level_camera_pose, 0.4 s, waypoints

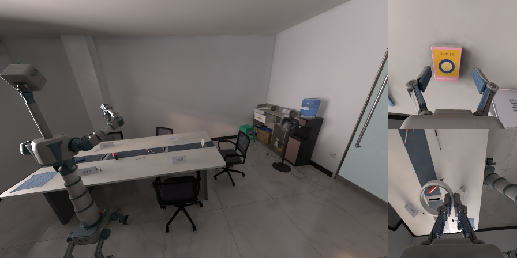R -1028 452 1472, 0 100 -1, 5 -1 -100, 6. L -1615 993 1364, 0 100 -1, 95 0 30, 88. Base. Camera 1026, -2 36 93, 100 6 0
R243613618500600499505499400006 L096748591500600499595500530088 B500500500

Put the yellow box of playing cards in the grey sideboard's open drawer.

R243613618500600499505499400000 L094754593499600499595501531088
